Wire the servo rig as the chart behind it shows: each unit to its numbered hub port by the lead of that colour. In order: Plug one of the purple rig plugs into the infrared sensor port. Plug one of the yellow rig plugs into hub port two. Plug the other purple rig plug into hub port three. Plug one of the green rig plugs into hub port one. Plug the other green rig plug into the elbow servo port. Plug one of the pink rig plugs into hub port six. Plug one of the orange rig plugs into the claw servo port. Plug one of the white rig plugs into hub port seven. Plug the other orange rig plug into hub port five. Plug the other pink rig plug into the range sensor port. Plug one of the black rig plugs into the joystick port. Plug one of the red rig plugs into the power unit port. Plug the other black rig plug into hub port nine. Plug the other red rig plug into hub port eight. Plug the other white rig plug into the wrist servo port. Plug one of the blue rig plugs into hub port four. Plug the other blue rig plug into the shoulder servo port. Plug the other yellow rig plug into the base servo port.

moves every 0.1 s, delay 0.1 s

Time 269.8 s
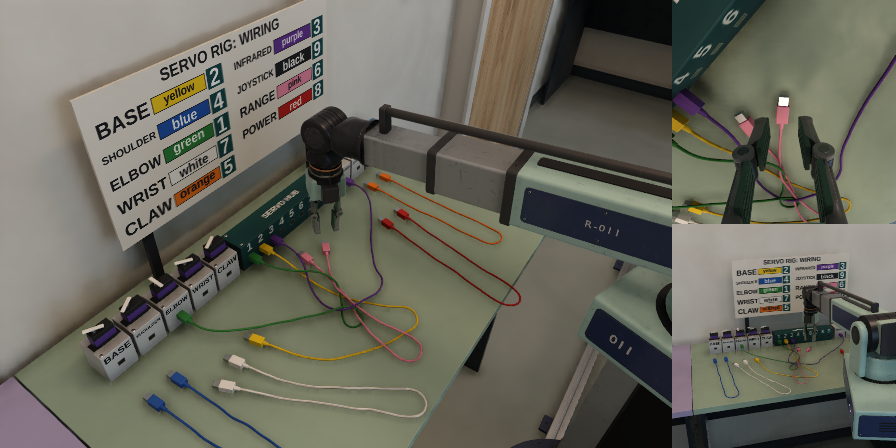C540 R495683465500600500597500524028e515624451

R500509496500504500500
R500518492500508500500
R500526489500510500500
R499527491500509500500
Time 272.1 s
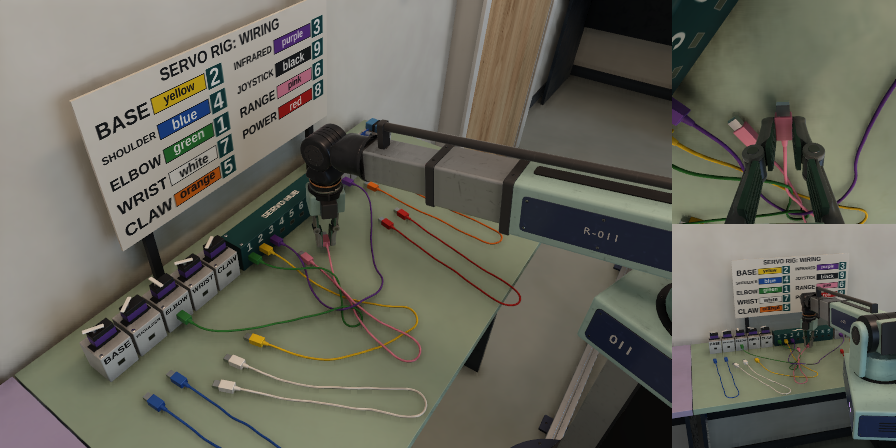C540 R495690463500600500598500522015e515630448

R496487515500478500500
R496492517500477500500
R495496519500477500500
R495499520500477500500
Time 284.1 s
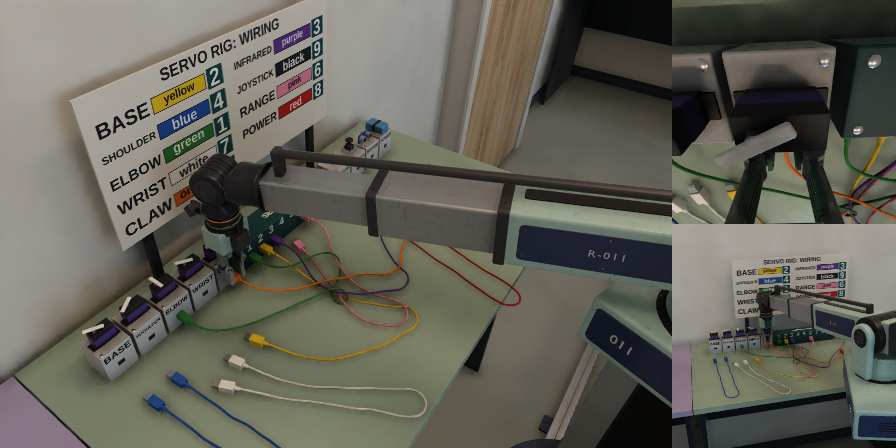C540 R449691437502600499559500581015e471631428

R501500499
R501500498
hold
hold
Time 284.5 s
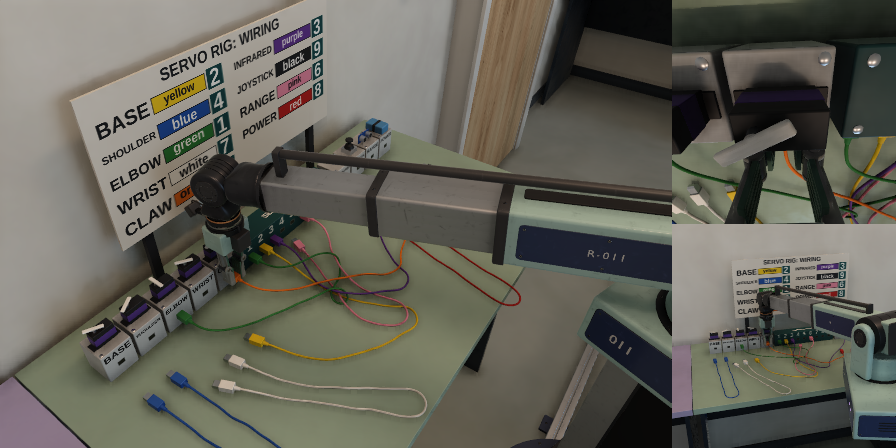C540 R449691437500600500559500581015e472631428

R501500499500500500514
R501500499500500500513
hold
hold
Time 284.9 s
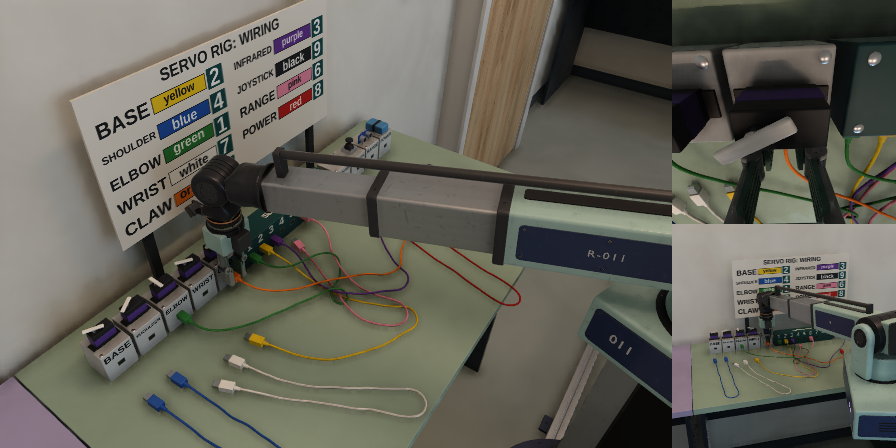C540 R449691436500600500559500580026e472631427

hold
hold
R500493500
R500482500
R501475490500499500500
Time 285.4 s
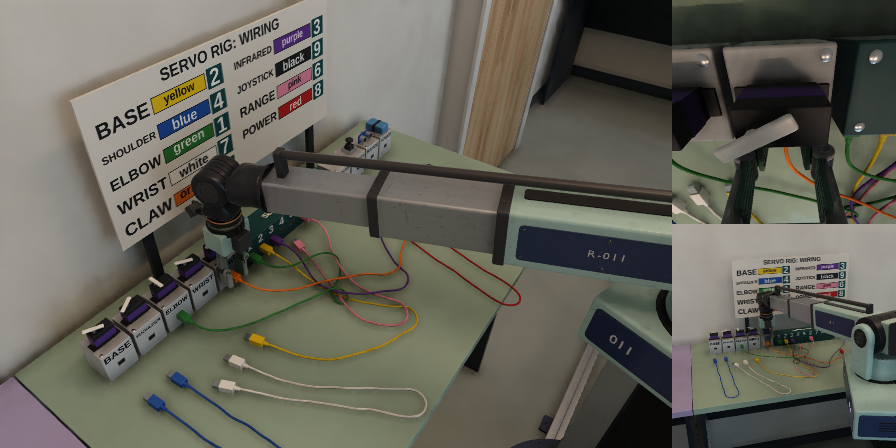C540 R449691436500600500559500580028e472631427

R503476473500497500500
R505484457500494500500
R506493447500493500500
R506498444500492500500
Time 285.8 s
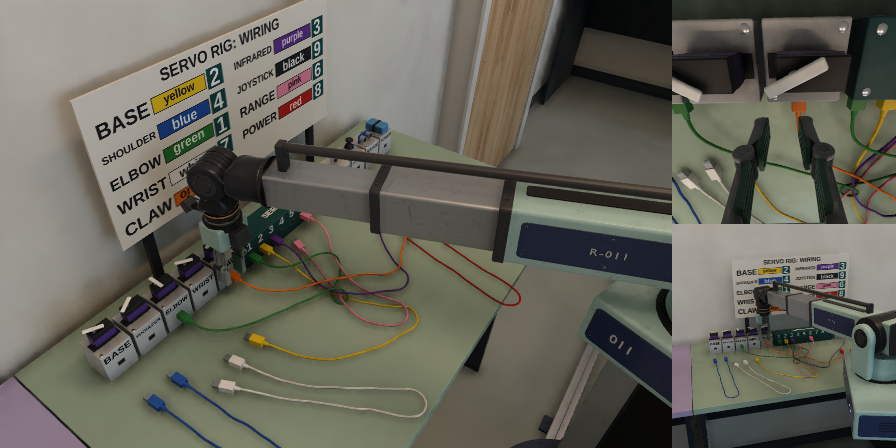C540 R450683429500600500557500582028e474624420

R506501443499493500500
R505502443499493500500
R505503443499493500500
R505503447500493500500
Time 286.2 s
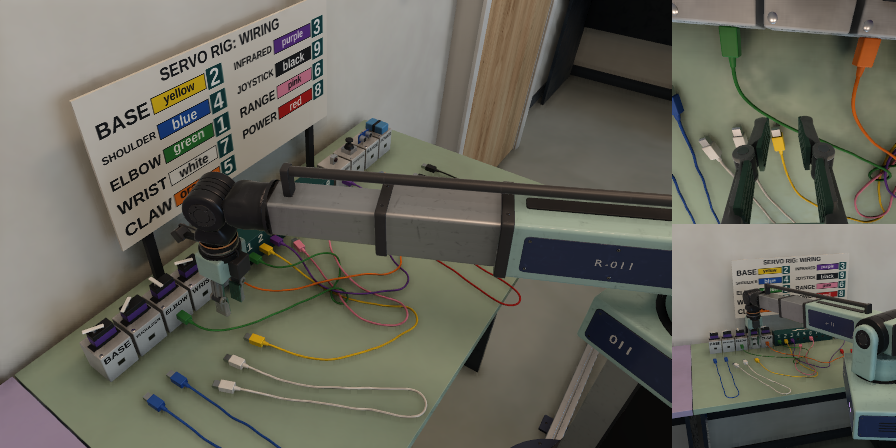C540 R452682409500600500549500587028e476623403

R505502454500494500500
R503501468
R502501483
hold
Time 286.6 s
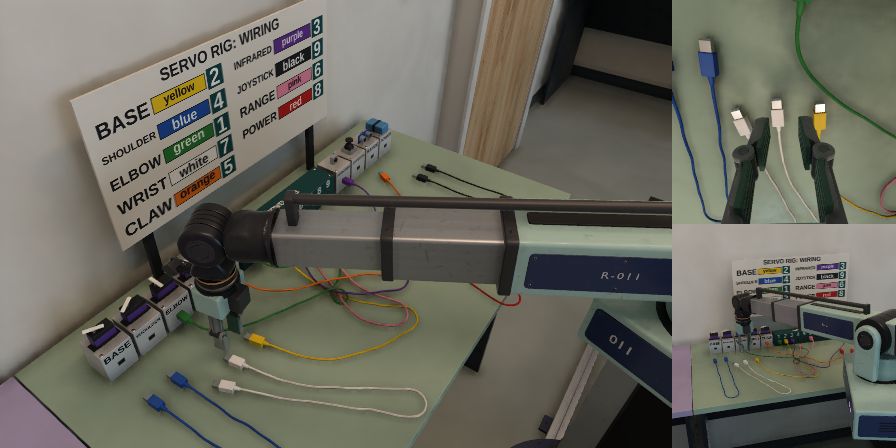C540 R454683392500600500543500590028e478624388

R500500499
hold
hold
R503509499
R506518498
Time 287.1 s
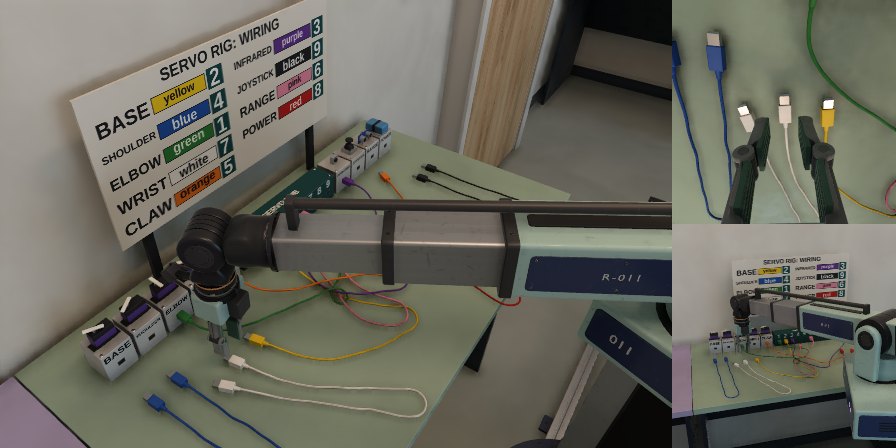C540 R454683391500600500542500591028e479624387

R508527497
R507528497
R504525498
R502520499
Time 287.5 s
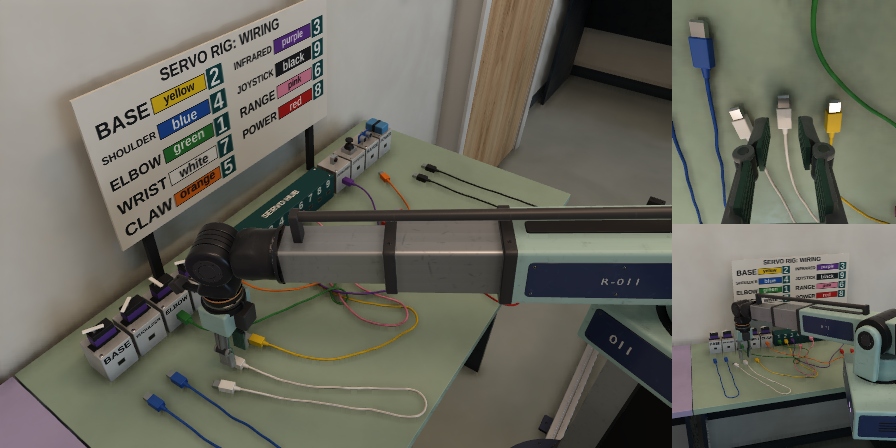C540 R456691390500600500542500591028e481631386

R501512500
hold
hold
hold
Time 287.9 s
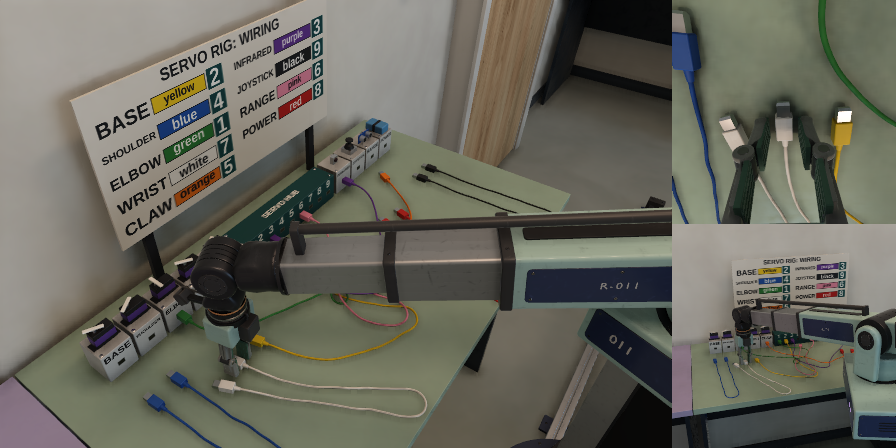C540 R457696389500600500542500591028e481635386

R500500500500499500472
hold
hold
hold
hold
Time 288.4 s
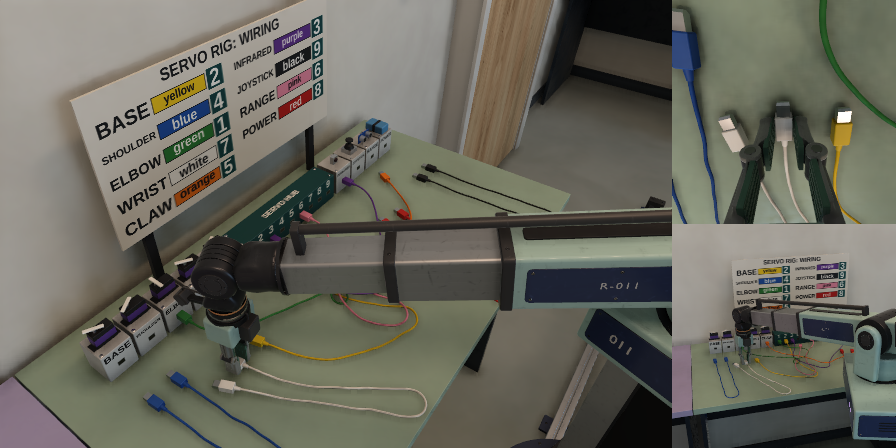C540 R457696390500600500542500591015e481635386

hold
R500497500
R500485500500501500500
R500469502
R503453508500502500500
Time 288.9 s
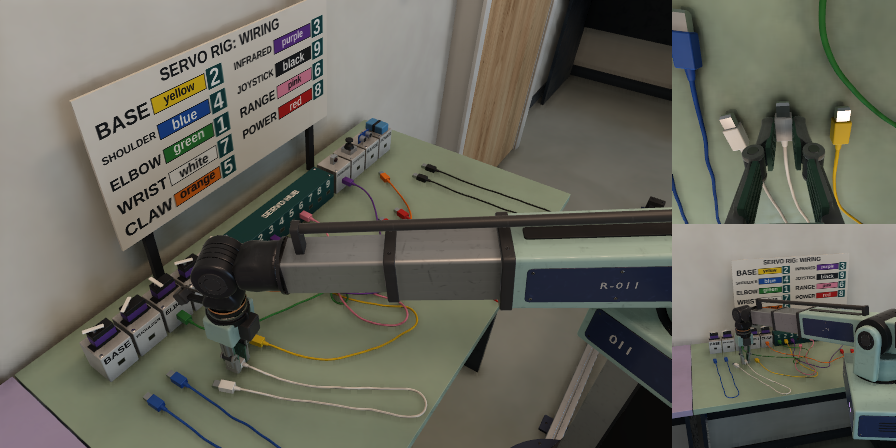C540 R457695390500600500542500591015e481634386

R507445517500502500500
R513449530500502500500
R518458542500502500500
R522472553500503500500
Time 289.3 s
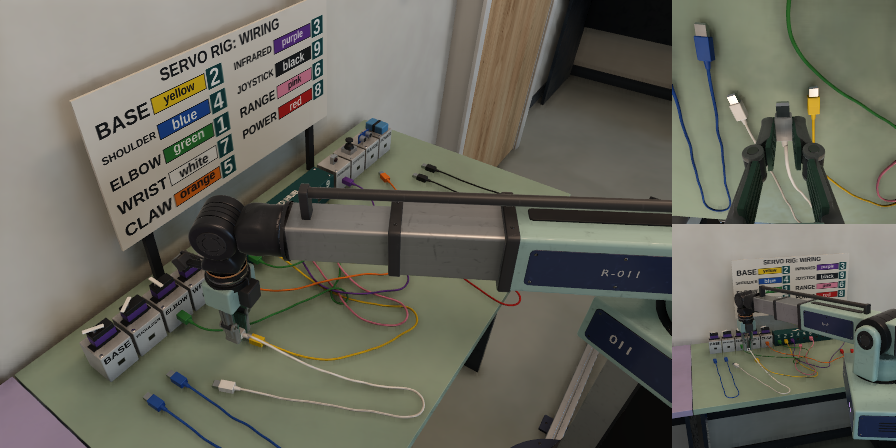C540 R459677395500600500544500590015e483619391

R525483559500503500500
R526493562500503500500
R526497563501503500500
R526499563501504499500
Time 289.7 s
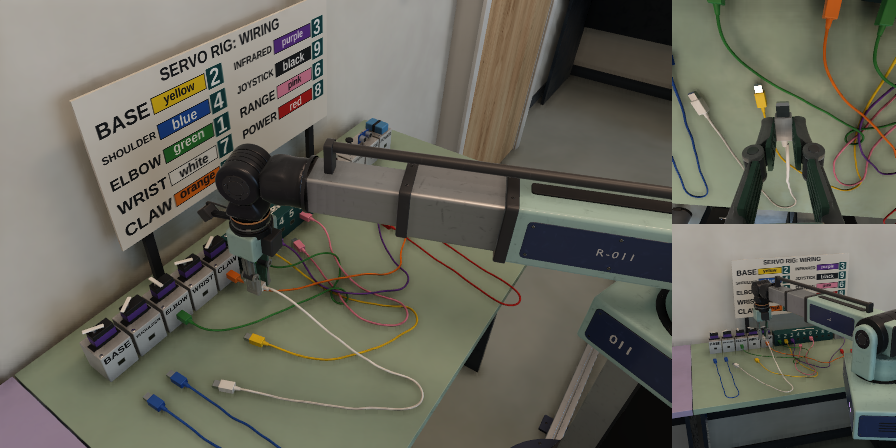C540 R467670414500600499547501588015e491613408

R526500563501504499500
R526500563500504500500
R527500563500503500500
R527500562500503500500
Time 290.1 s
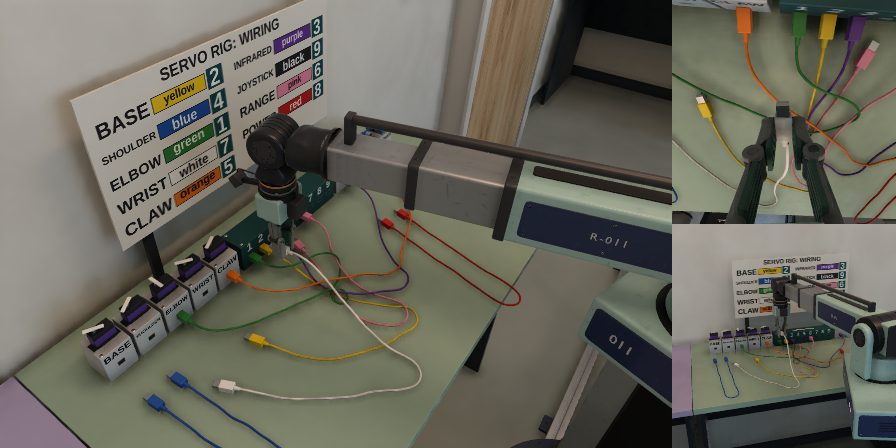C540 R476670437500600500551500586015e499612426

R526500562501503499500
R526501562501504500500
R525504563501504500500
R524510562
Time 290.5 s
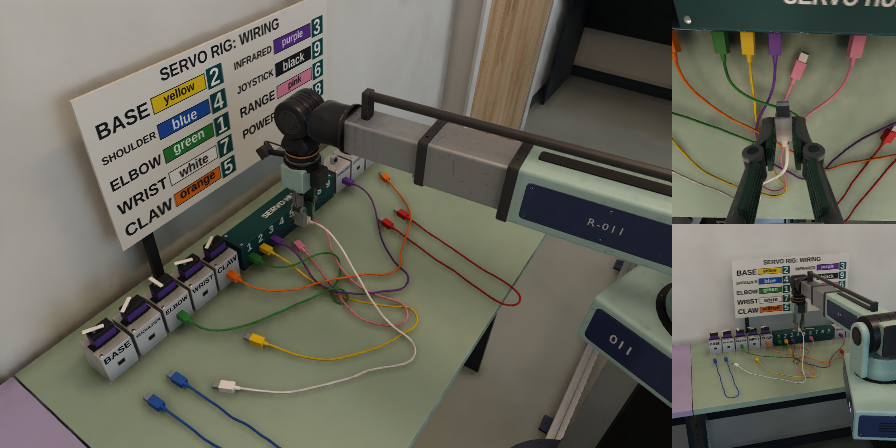C540 R486670459500600500554500584015e507612445

R522519559500503500500
R517532551500503499500
R511544541
R504546526501502500500
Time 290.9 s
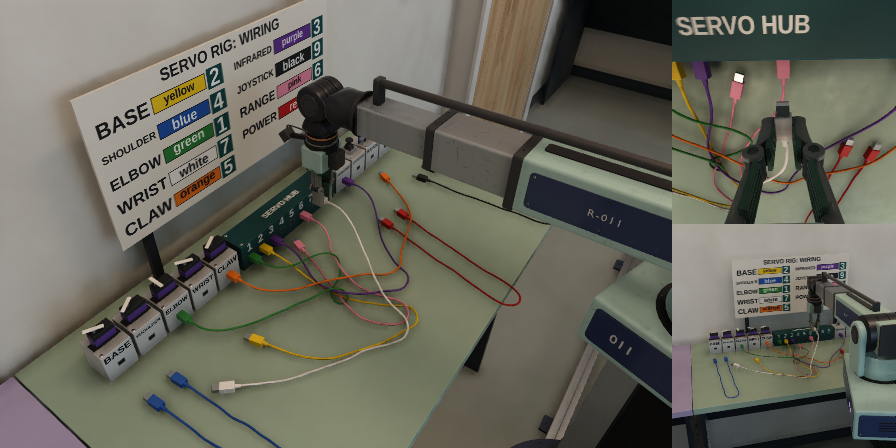C540 R494676480500600499558501582015e513618464

R499541514
R498526505
hold
R500503500
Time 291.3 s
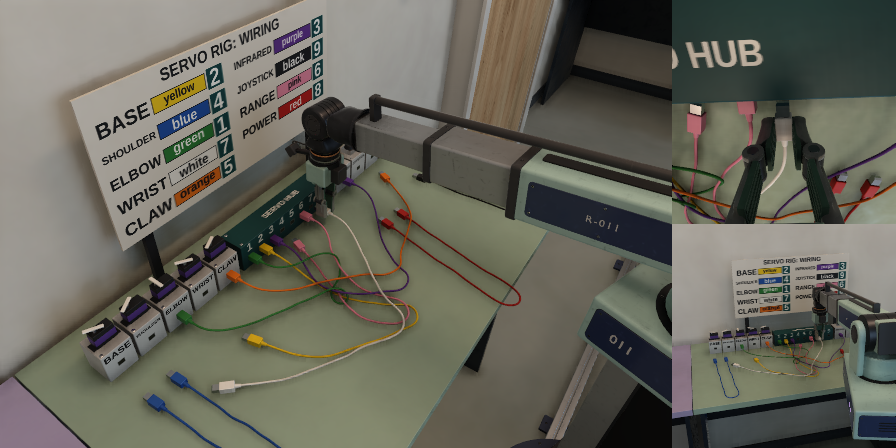C540 R494690487500600500559500581015e513630470

hold
hold
R497500502
R495500504
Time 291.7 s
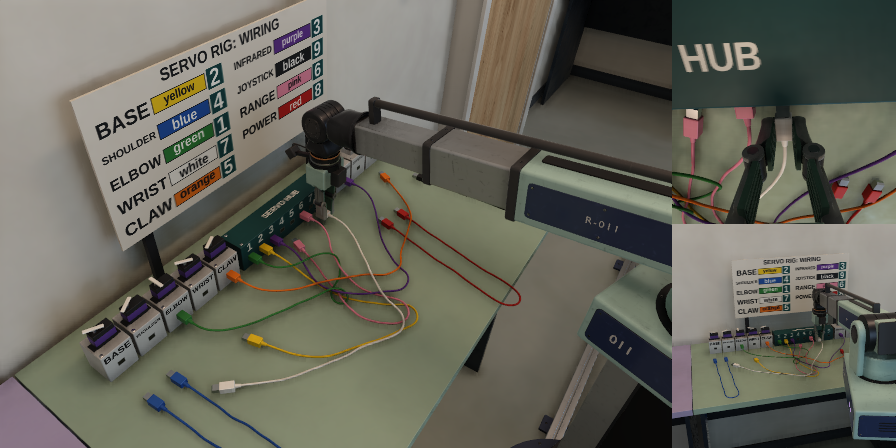C540 R494691487500600500559500581015e513631470

R493500505
R493500505
R493500505
R492500506
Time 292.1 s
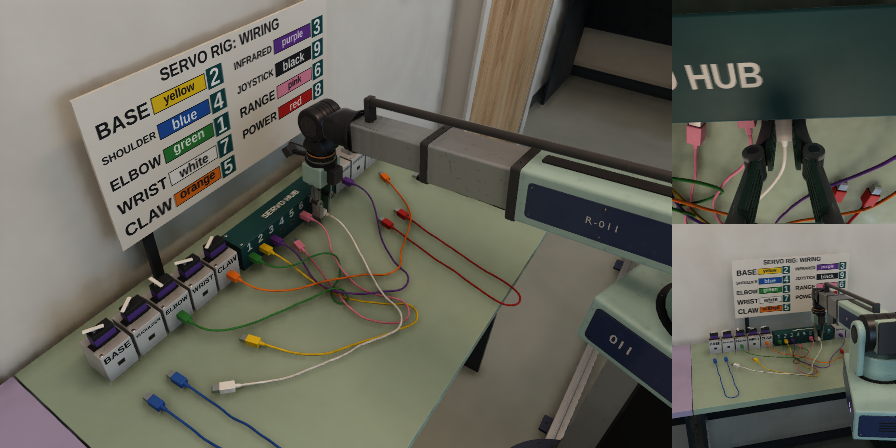C540 R492691488500600500559500581015e511631472

R492500506
R491500506500500500500
R491500506
R491500506
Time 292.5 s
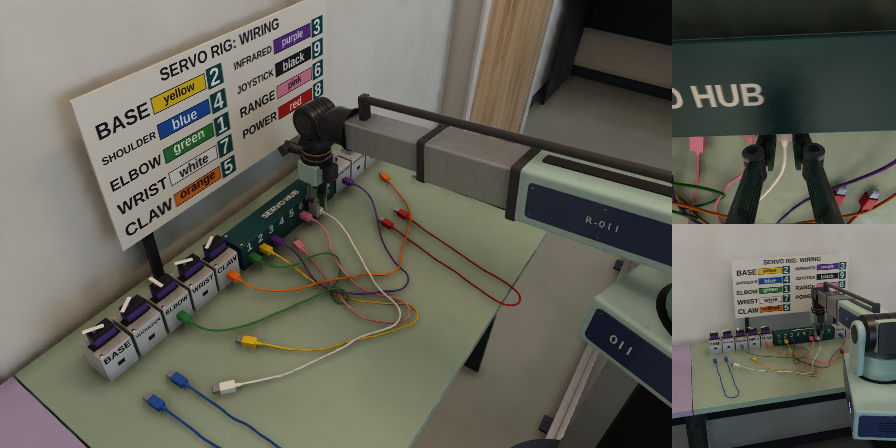C540 R490691490501600499559500581015e508631474

R492500506
hold
R498500501
R501500499
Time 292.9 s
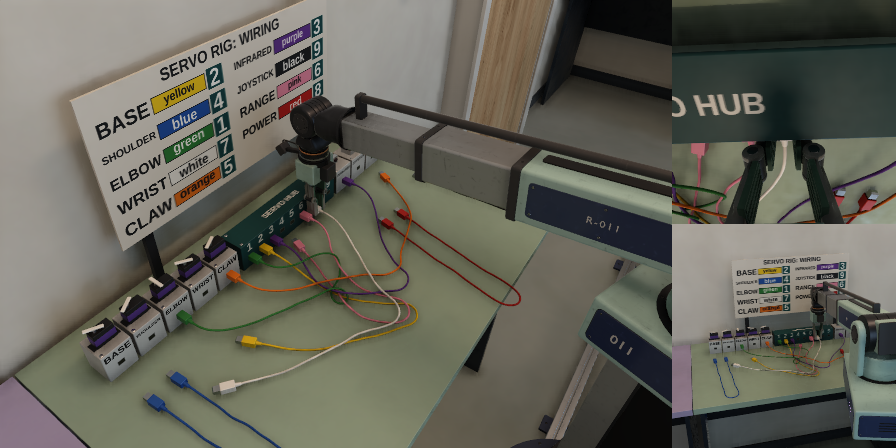C540 R489691491501600499559500581015e507631475

R502500498
hold
hold
R502500499500500500515
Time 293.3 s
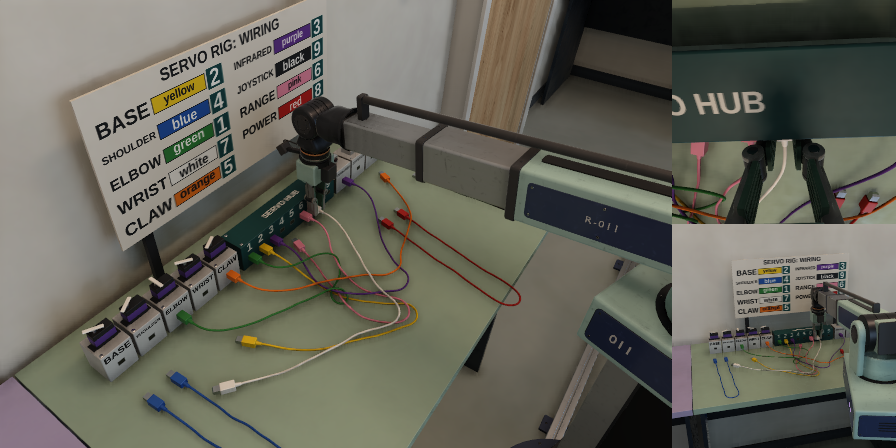C540 R489691491500600500559500581015e508631474

R502500499500500500508
hold
hold
hold
hold
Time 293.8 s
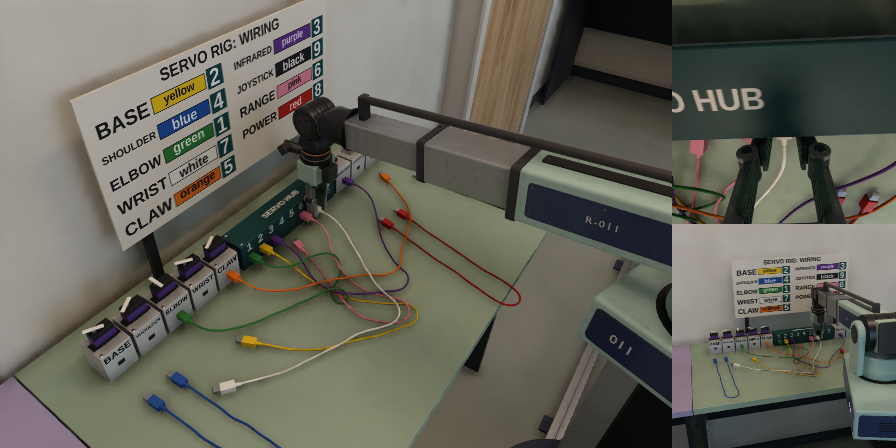C540 R489691490500600500559500581023e508631474

R500493500
R500481500
R507474507500503500500
R520475519500507500500
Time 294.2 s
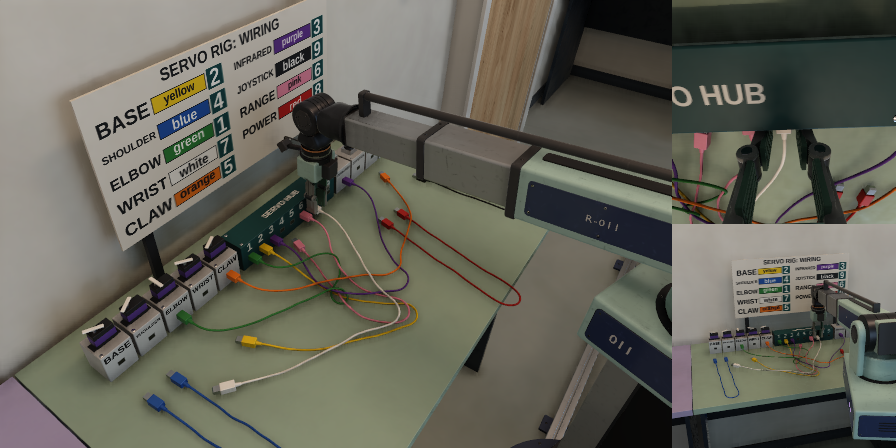C540 R489687490500600500559500581023e508629474

R532484532500511499500
R539493539500513500500
R541498541500515500500
R543501542500516500500
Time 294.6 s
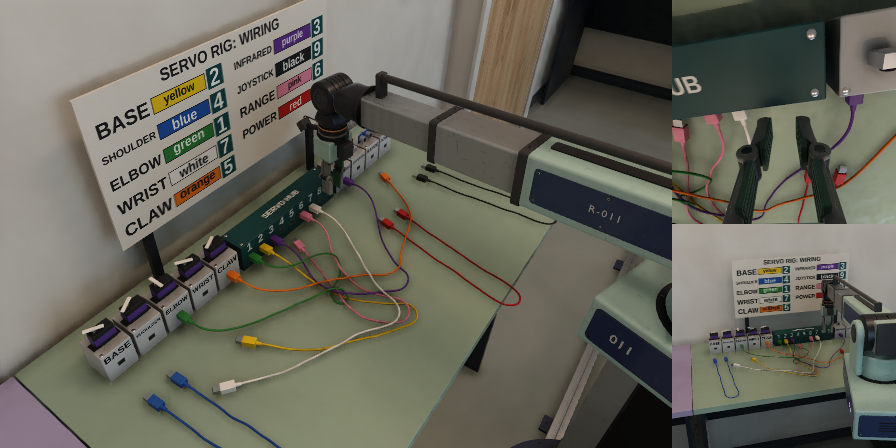C540 R500682501500600500569500572023e516623481

R543502542500516500500
R543502542500516500500
R543502542500515500500
R543502542500515499500
